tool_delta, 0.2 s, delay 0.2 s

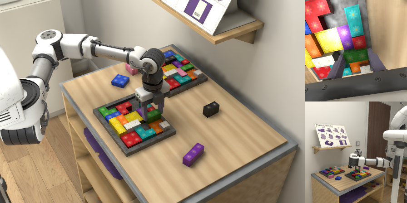R 1 887 962, 0 100 0, 84 0 53, 54. Base. Camera 953, 0 65 76, 100 0 0

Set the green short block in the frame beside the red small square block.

R500500509500500500489 B500500500
